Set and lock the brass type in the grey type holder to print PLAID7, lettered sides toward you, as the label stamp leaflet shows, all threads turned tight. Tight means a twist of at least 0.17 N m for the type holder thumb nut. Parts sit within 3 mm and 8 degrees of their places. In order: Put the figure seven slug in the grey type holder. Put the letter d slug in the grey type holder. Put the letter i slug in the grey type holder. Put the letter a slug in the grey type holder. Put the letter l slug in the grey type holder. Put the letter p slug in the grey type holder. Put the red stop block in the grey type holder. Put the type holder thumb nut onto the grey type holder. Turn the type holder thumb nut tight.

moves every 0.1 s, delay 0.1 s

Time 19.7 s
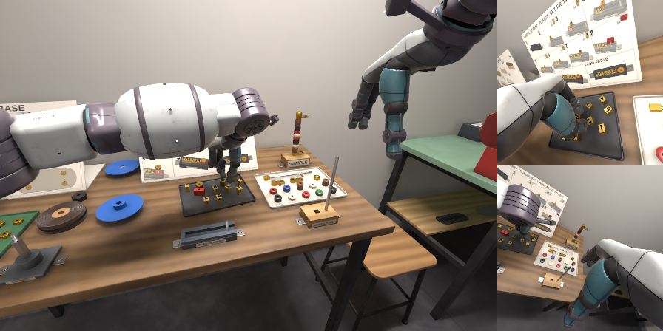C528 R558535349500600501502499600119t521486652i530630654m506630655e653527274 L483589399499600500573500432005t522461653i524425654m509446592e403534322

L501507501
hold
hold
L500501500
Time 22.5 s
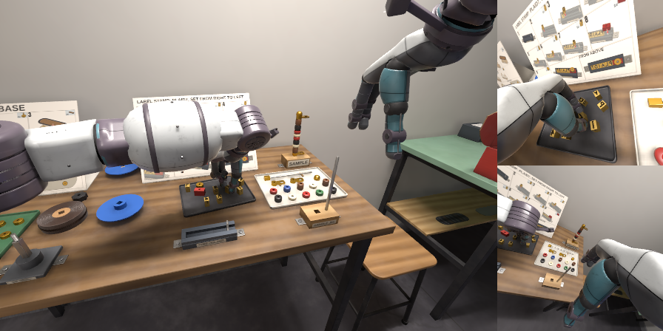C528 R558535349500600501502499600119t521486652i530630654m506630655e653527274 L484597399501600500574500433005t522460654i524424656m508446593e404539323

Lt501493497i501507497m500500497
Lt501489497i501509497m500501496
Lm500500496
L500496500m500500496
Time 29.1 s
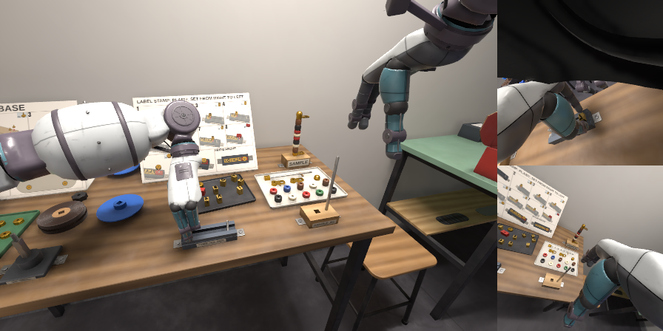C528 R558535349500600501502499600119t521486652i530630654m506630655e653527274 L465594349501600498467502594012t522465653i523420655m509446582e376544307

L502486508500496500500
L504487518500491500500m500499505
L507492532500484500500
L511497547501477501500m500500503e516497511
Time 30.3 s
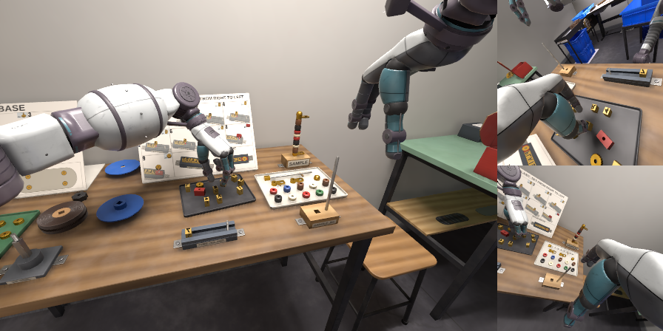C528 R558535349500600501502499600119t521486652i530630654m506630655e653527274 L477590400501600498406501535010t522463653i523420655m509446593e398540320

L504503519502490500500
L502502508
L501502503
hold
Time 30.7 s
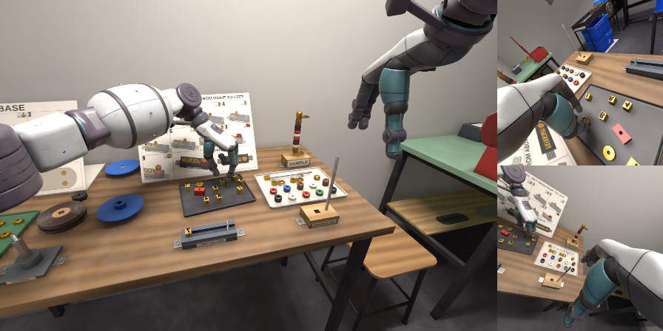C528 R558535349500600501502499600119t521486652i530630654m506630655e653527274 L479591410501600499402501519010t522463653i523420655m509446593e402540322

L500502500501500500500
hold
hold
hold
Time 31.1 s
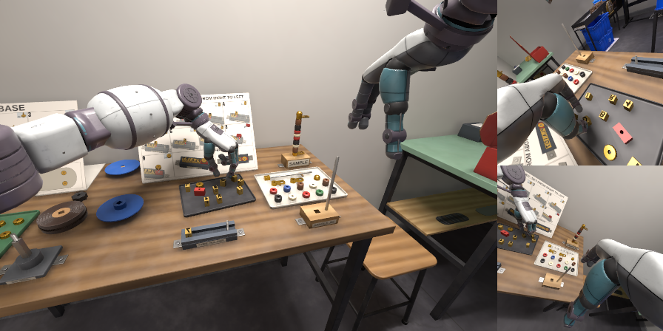C528 R558535349500600501502499600119t521486652i530630654m506630655e653527274 L479592410501600500402501519010t522463653i523420655m509446593e402540322

hold
L500501500500499500500
L500503500501499500500
L500505500501499501500
L500506500
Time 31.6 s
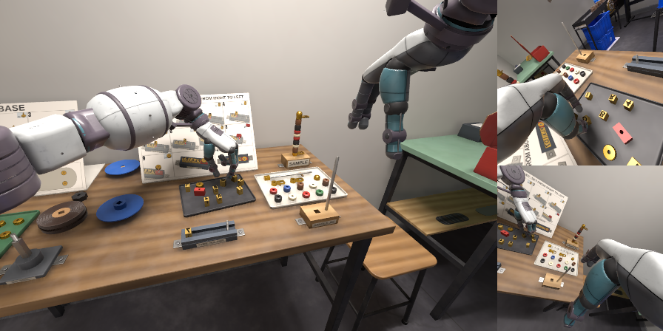C528 R558535349500600501502499600119t521486652i530630654m506630655e653527274 L479592410500600501402500518010t522463653i523420655m509446593e401541322

L500507500
L500507500
L500506500
L500506500
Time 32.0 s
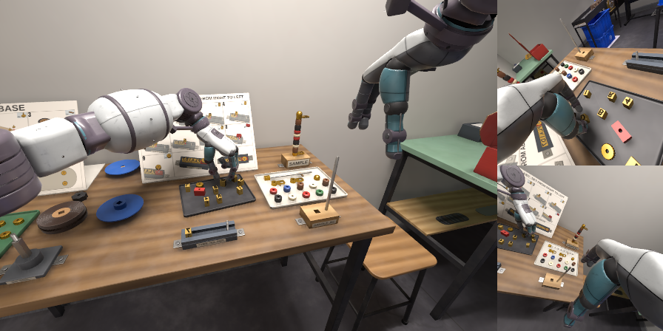C528 R558535349500600501502499600119t521486652i530630654m506630655e653527274 L479595410500600501402500517010t522463653i523420655m509446593e401542322

L500506500
L500505500
hold
L500501500
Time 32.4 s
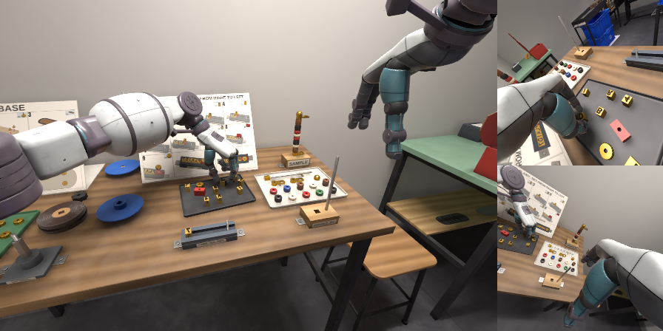C528 R558535349500600501502499600119t521486652i530630654m506630655e653527274 L479597410500600501402500517010t522463653i523420655m509446593e401543322

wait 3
Lt500498500i500502500
Lt500496500i501504500
Lt500496500
Lt500496500i501504500
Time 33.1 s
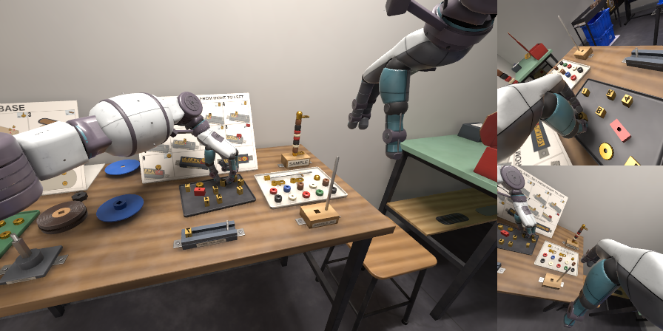C528 R558535349500600501502499600119t521486652i530630654m506630655e653527274 L479597410500600501402500517006t522461653i524423655m509446593e401543322

Lt500501500i500504500
Lt500499500i500501500
Lt500495498i500504498m500500498
Lt501490497i501507497m500501496
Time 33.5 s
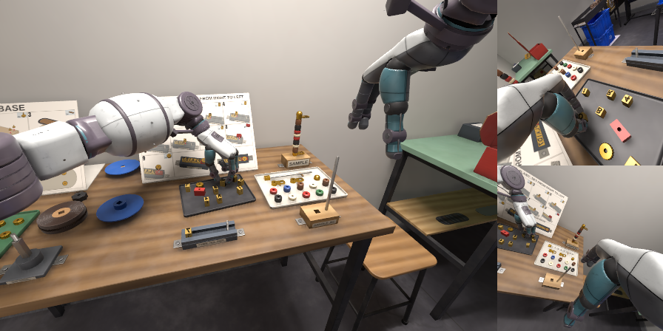C528 R558535349500600501502499600119t521486652i530630654m506630655e653527274 L479597410500600501402500517005t522461653i524425655m509446593e401543322

L500498500
L500490500m500500496
L500482497500501500500m500500496e499488500
L499475491500504500500m500500496
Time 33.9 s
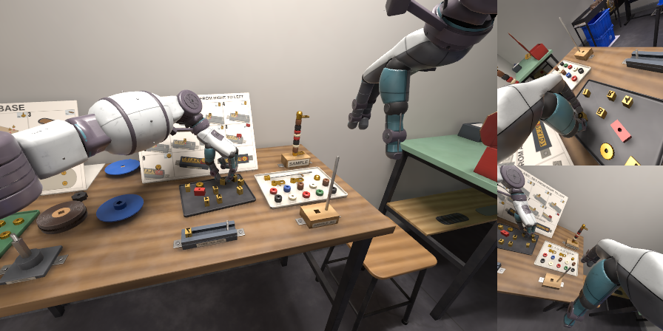C528 R558535349500600501502499600119t521486652i530630654m506630655e653527274 L479595410500600501402500518003t522458652i524425654m509446588e401543321

L497474480500510500500m500500496
L494481465500518500500
L492491451500526500500m500500496e479497489
L490499440499532500500e478500489
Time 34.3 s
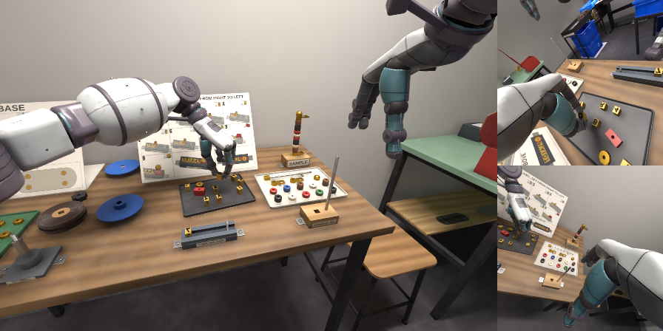C528 R558535349500600501502499600119t521486652i530630654m506630655e653527274 L478586400500600502406499535003t522458652i524425654m509446584e397538320

L489499435498535500500i501508498m500500497e479501489
L489501432498536500500m500499498e480503489
L490500433498536501500e482501489
L490501435498534501500m500498498e485501491
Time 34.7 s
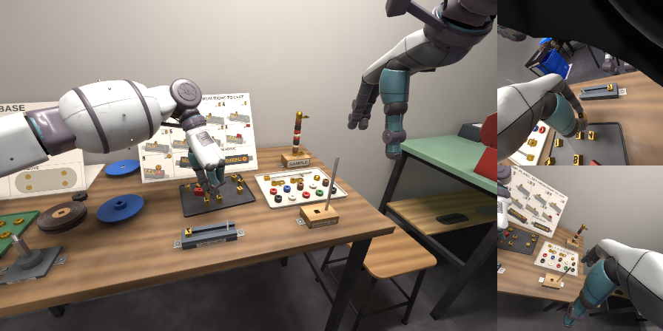C528 R558535349500600501502499600119t521486652i530630654m506630655e653528274 L474586373501600503434499575003t522458652i524425654m509446580e387539314

L491503443497530501500e487503492
L493506457497523501500e492504495
L496509472498516501500e497505498
L498510486498508500500e500505500
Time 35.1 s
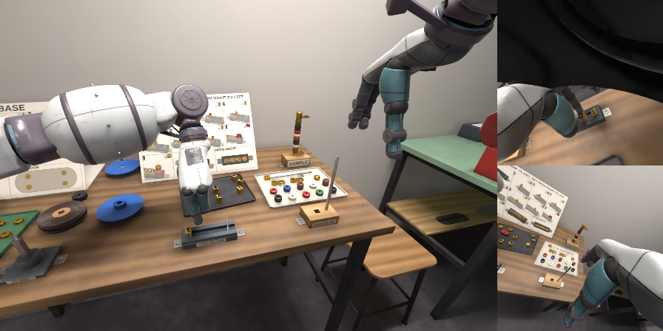C528 R558535349500600501502499600119t521486652i530630654m506630655e653527274 L471587352501600502467498594004t522458652i524425654m509444578e381539311

L499509495498503500500
L500507499
L500504500
L500502500
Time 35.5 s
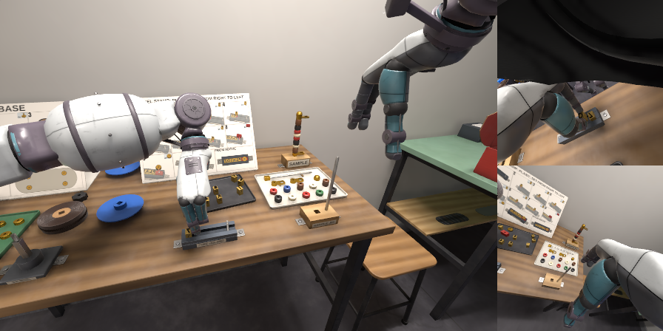C528 R558535349500600501502499600119t521486652i530630654m506630655e653527274 L470591350501600500471500596004t522458652i524425654m509444578e380541310

hold
hold
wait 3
L499501501499499500500
L498502501498499500500
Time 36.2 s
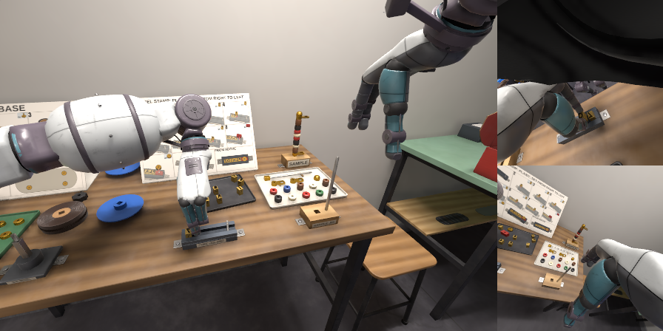C528 R558535349500600501502499600119t521486652i530630654m506630655e653527274 L470591350501600500471500596004t522458652i524425654m509444578e380541310

L498504501498499500500
L498505500
L498505500
L498503499
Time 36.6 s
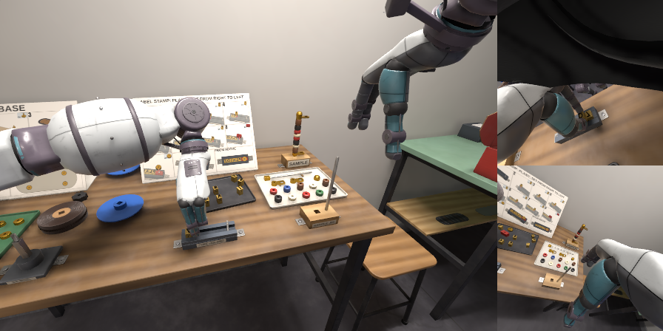C528 R558535349500600501502499600119t521486652i530630654m506630655e653527274 L469593350501600498470502595004t522458652i524425654m509444578e380543310

L498503500
L499502500
L499502500
hold
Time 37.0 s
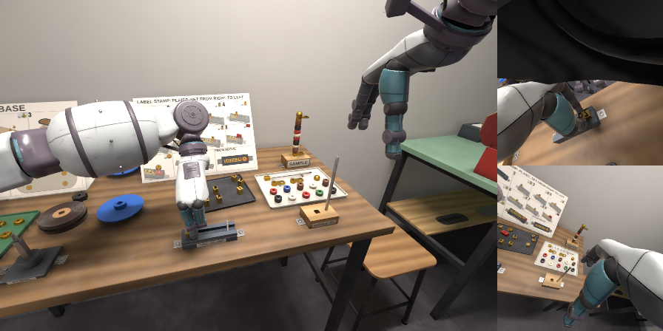C528 R558535349500600501502499600119t521486652i530630654m506630655e653527274 L469594350501600498470502595004t522458652i524425654m509444578e380543310

hold
Lt500494499i501507498
L500500500t500497499i500503499
Lt501500500i500499500
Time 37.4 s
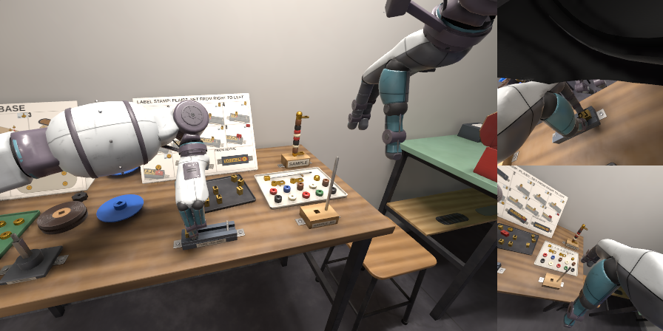C528 R558535349500600501502499600119t521486652i530630654m506630655e653527274 L469594350501600498470502595004t521459653i524425654m509444578e380543310

Lt500501500
hold
Lt500501500i500499500
Lt500501500
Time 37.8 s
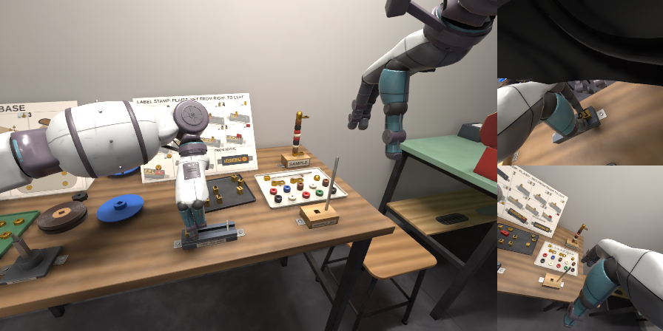C528 R558535349500600501502499600119t521486652i530630654m506630655e653527274 L469594350501600498470502595006t521460653i524423655m509444578e380543310

L500497500
L500493500
L501489502t500501500m500500502
L503486506500499500500t500502500e503491502
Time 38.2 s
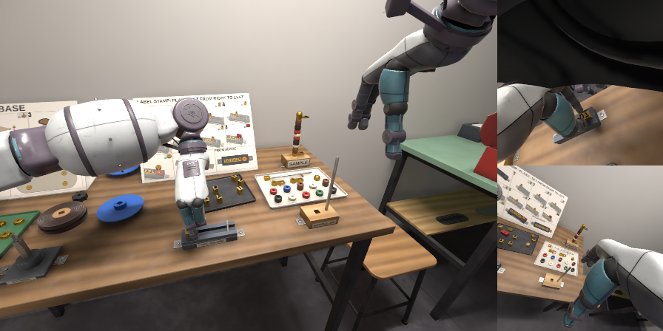C528 R558535349500600501502499600119t521486652i530630654m506630655e653527274 L469592350501600498470502595007t521461653i524422655m509444578e380543310

L508488516500497500500i500499500m500501508e512491508
L515492526501495500500m500504508e520494513
L521497538501492500500m500501509e529497518
L525499547501490501500m499499505e537498521
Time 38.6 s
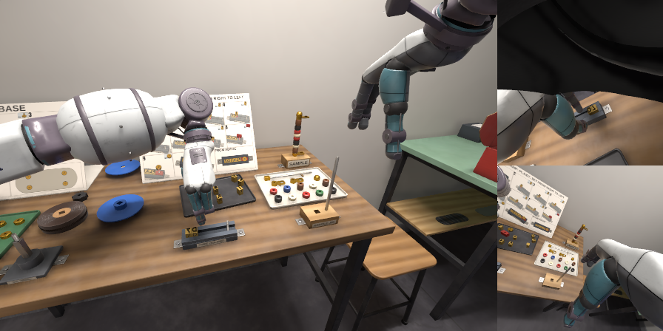C528 R558535349500600501502499600119t521486652i530630654m506630655e653527275 L472588356501600498466502594009t521462653i524421655m509446586e384540313

L528501553501489501500m499498504e543498522
L529502554502489500500m500500503e546499522
L529503553502489500500m500500502e548499520
L528504552502489500500e550499518
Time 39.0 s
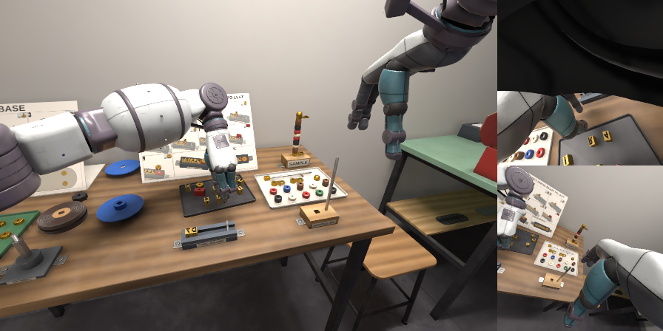C528 R558535349500600501502499600119t521486652i530630654m506630655e653527274 L484588379501600498451502587009t521462653i524421655m509446592e401540322

L524505546503491501500e548499515
L519505537503493501500e541500511
L513503524503495500500e526499507
L507503512502497500500
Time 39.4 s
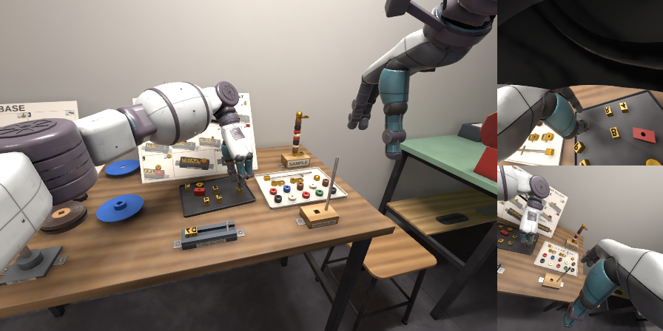C528 R558535349500600501502499600119t521486652i530630654m506630655e653527274 L493590397500600499441501581009t521462653i524421655m508446593e421540328

L502502505
L500502502
hold
hold
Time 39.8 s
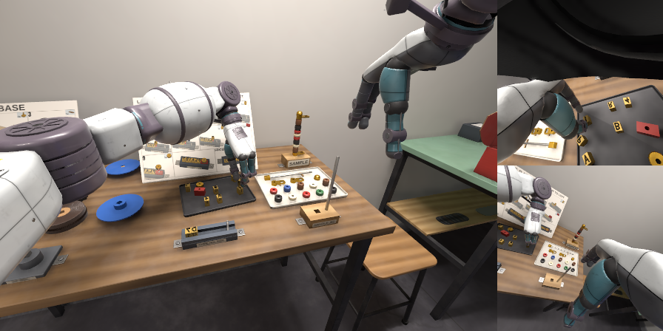C528 R558534349500600501502499600119t521486652i530630654m506630655e653527274 L494591399500600501440500580009t521462653i524421655m508446593e425540329

hold
L500501500
hold
hold
hold
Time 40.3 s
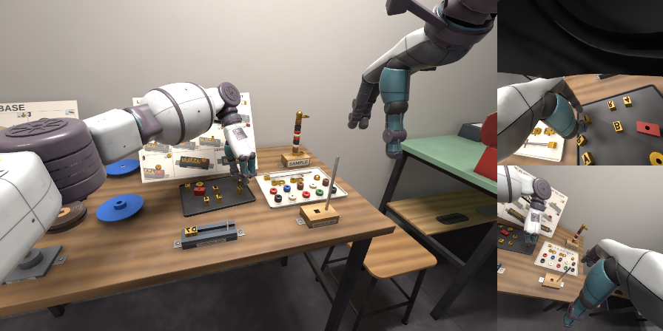C528 R558535349500600501502499600119t521486652i530630654m506630655e653527274 L494591399500600501440499580009t521462653i524421655m508446593e425540329

hold
L500502500
L500505499
L500507499
L500506500
L500506500
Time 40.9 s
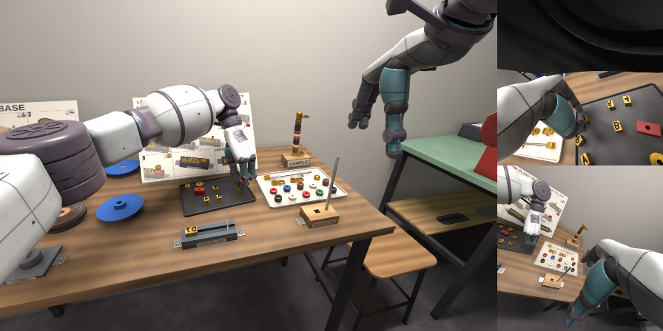C528 R558535349500600501502499600119t521486652i530630654m506630655e653527274 L494593398500600501440499580009t521462653i524421655m508446593e425541329

L500506500
L500507500
L500506500
L500506500
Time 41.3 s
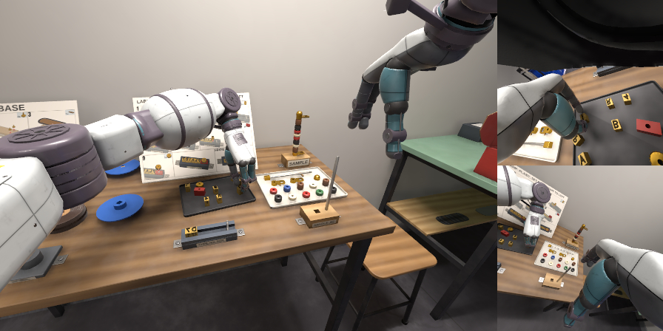C528 R558535349500600501502499600119t521486652i530630654m506630655e653527274 L494595398500600501440499580009t521462653i524421655m508446593e425542329

L500504500
L500503500
hold
hold
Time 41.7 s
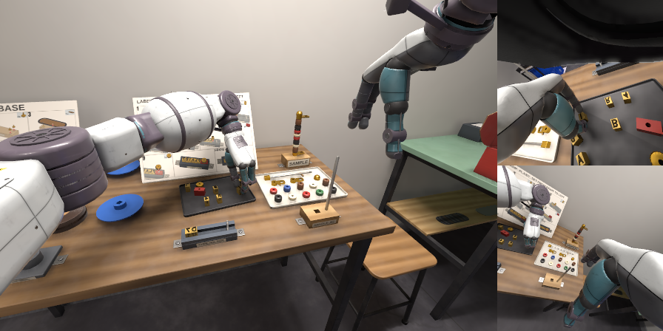C528 R558535349500600501502499600119t521486652i530630654m506630655e653527274 L494597398500600501440499580009t521462653i524421655m508446593e425543329

hold
Lt500499500i500502500
Lt500497500i500504500
hold
Lt500497500i500504500
Lt500501500i500499500
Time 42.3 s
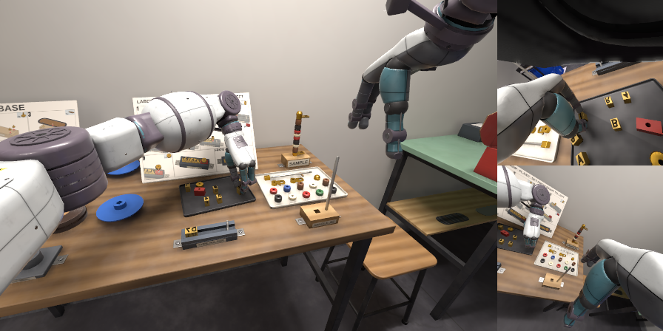C528 R558535349500600501502499600119t521486652i530630654m506630655e653527274 L494597398500600501440499580006t521461653i524424655m508446593e425543329

Lt500498499i500503499
Lt501494499i501506498m500500496
Lt501491498i501509498
L500497500t501492498m500500496
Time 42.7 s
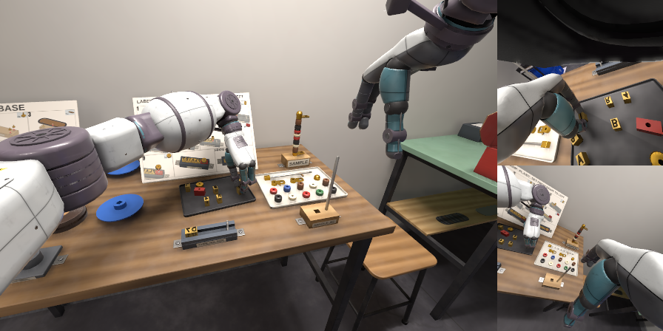C528 R558535349500600501502499600119t521486652i530630654m506630655e653527274 L494597398500600501440499580004t521460653i524425654m508445590e425543329

L500491500t501492498i501508498m500500496
L499483498m500500496
L497476493500501500500t501492498m500500496e492485498
L493475485500503500500i501509497m500500496
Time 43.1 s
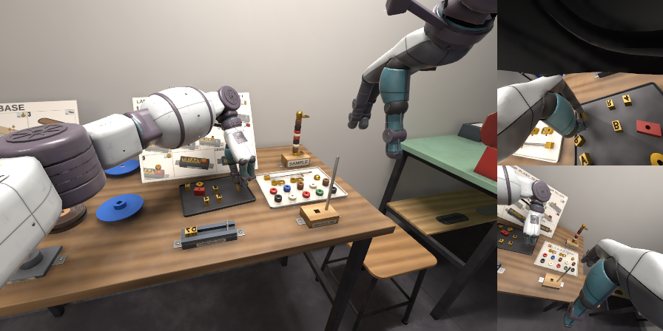C528 R558535349500600501502499600119t521486652i530630654m506630655e653527274 L494593398500600501440499580004t521459653i524426655m508445585e424542329

L488481473500506500500
L482489461499509500500m500500496
L478496452499511500500e453499485
L476499447499511500500e451499482
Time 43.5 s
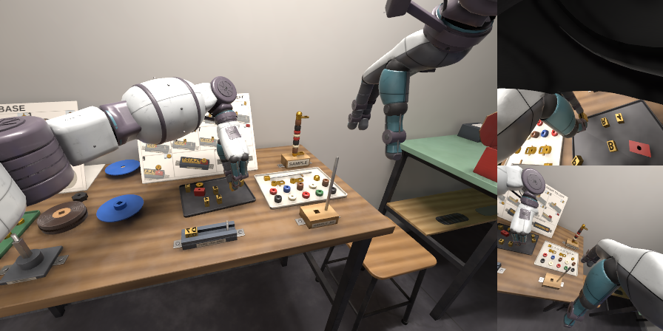C528 R558535349500600501502499600119t521486652i530630654m506630655e653527274 L488586386500600502448499585004t521460653i524426655m509445581e413538326

L475500444499512500500i501508498m500499498e454501481
L476499445498512500500e458502480
L478501448498511499500e463503481
L481503456498509500500e469505483
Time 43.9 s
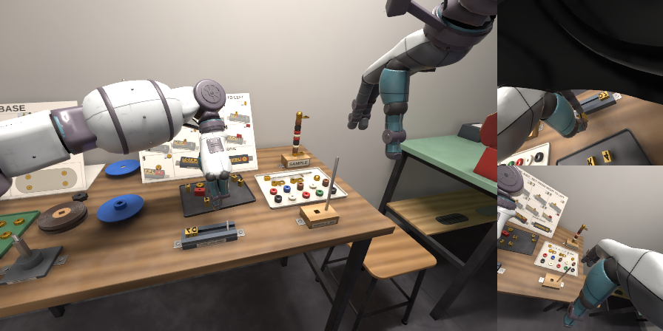C528 R558535349500600501502499600119t521486652i530630654m506630655e653527274 L479586363500600502463498593004t521460653i524426655m509444579e393538318

L485507468498507500500e478505487
L491510479498505500500e487505492
L496509490
L499508497
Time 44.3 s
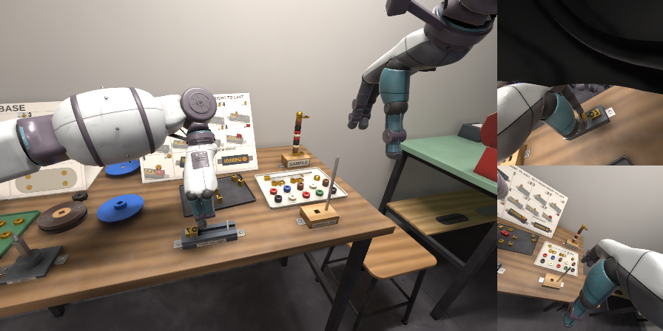C528 R558535349500600501502499600119t521486652i530630654m506630655e653527274 L474589351501600502471499596004t521460653i524426655m509444579e383539312

L500505500
L500503500499500500500
L500501500
L500501500
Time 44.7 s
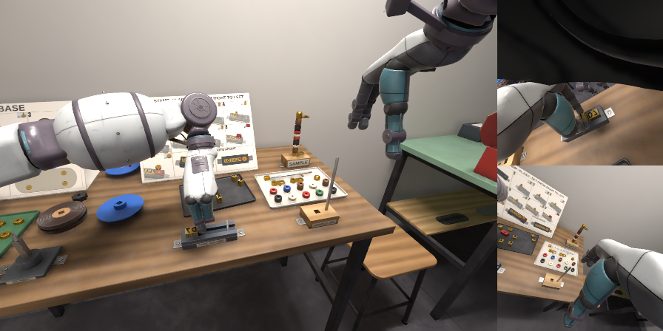C528 R558535349500600501502499600119t521486652i530630654m506630655e653527274 L474590351501600500471500596004t521460653i524426655m509444579e383541312

hold
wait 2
L499500500
L499501500499497501500
L499503500499496501500
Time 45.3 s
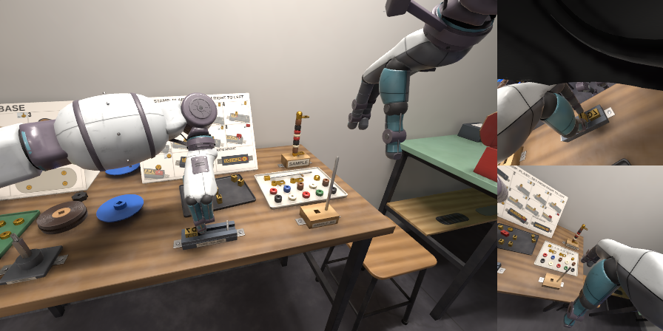C528 R558535349500600501502499600119t521486652i530630654m506630655e653527274 L474591351501600500471500596004t521460653i524426655m509444579e383541312

L499505499
L498505499
L498505499
L498504500
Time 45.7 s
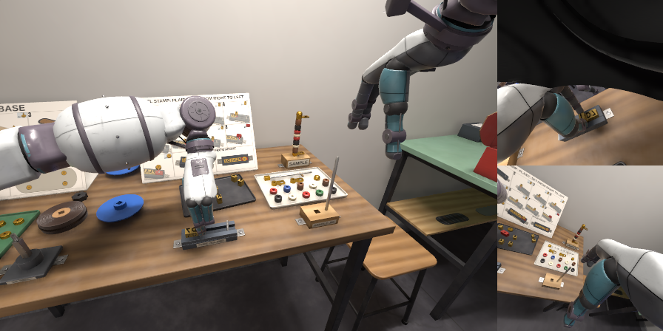C528 R558535349500600501502499600119t521486652i530630654m506630655e653527274 L473592350500600499468500595004t521460653i524426655m509444579e382542312

L499504500
L499502500
hold
hold
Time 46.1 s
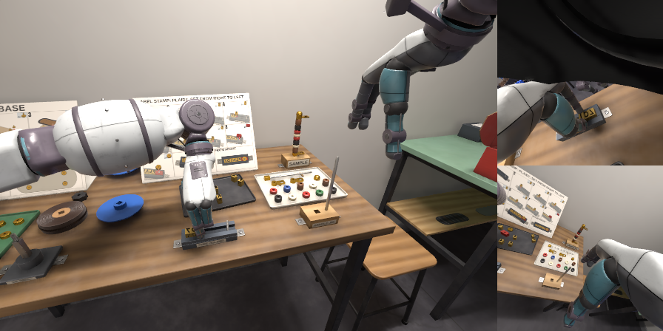C528 R558535349500600501502499600119t521486652i530630654m506630655e653527274 L472594350500600499468500595004t521459653i524426655m509444579e382543311

L500501500t501493498i501507498
Lt500497499i500503499
L500500500t500501500i500499500
L500497500
L500493500500499500500i500499500
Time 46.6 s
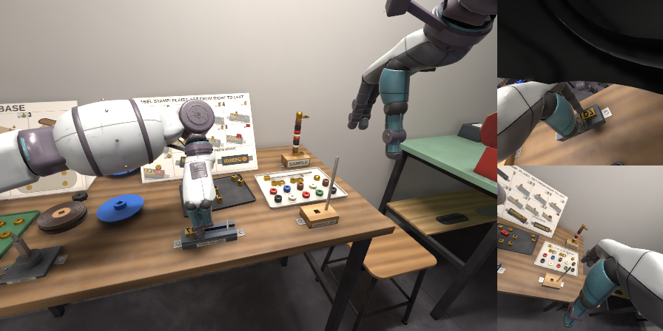C528 R558535349500600501502499600119t521486652i530630654m506630655e653527274 L472594350500600499468500595006t521461653i524425655m509444579e382543311

L501488503500497500500t501500500e500492500
L502485508500493500500i500499500m500500501e499490499
L504487519500483500500m500501506e500493500
L507493531500472500500i500498500m500501505e499497499
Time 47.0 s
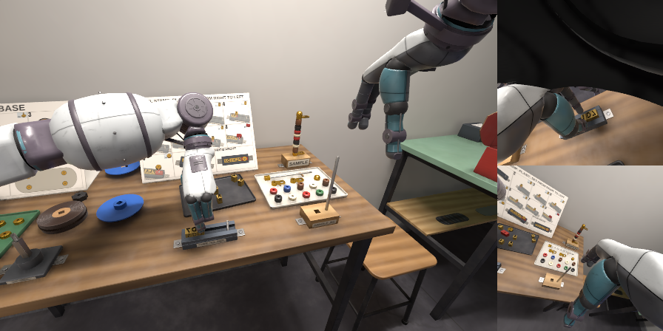C528 R558535349500600501502499600119t521486652i530630654m506630655e653527274 L473590352500600499463500593006t521461653i524424655m509444579e382540311

L510498545500460500500m500501509e499498499
L512500554501451500500m500499505e497498498
L513501559501446500500m500498505e495498497
L513501560502445499500m500500503e495495497
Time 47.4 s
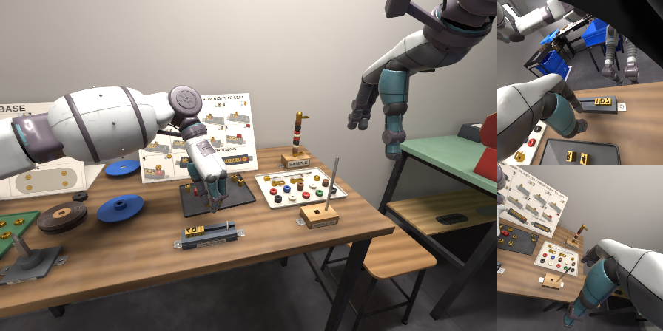C528 R558535349500600501502499600119t521486652i530630654m506630655e653527274 L477588368499600498422500562007t522461653i524422655m509445588e382539311

L514502561503445499500m500500503e497492498
L514502560503445500500e500484498
L513504556503448500500m500500502e505483502
L512503553504451499500e509479504
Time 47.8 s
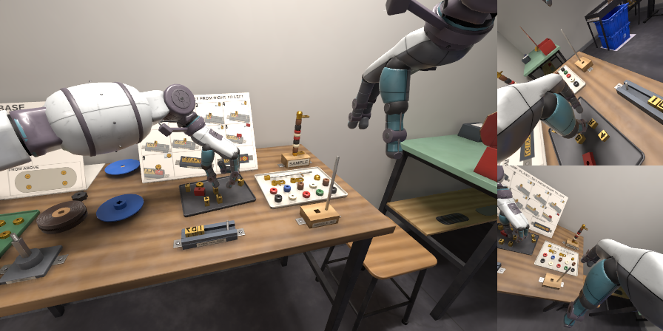C528 R558535349500600501502499600119t521486652i530630654m506630655e653527274 L482589393499600497401498490007t522461653i524422655m509445591e383535312

L511506547503457499500m500501501e514479506
L510502541503464500500m500501501e519474507
L507503529503473500500
L504502516503484500500
